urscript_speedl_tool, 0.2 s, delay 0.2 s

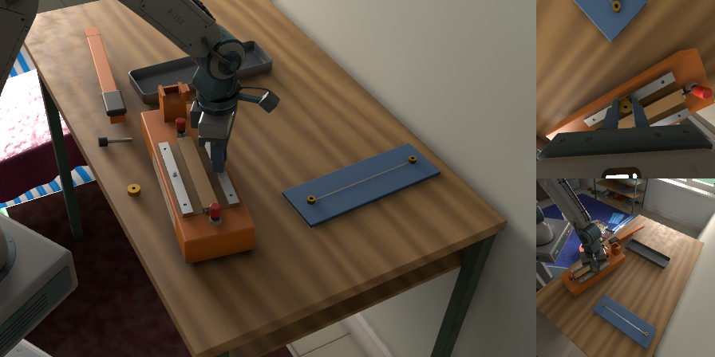R -54 822 941, 1 100 1, -13 1 -99, 21. Base. Camera 909, 3 68 74, 100 -4 0

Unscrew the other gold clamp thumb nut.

speedl(in_tool([0.002, 0.000, -0.001, 0.01, 0.00, -2.20]), a=5)
rq_move(254)
set_base([0.000, 0.000, 0.00])
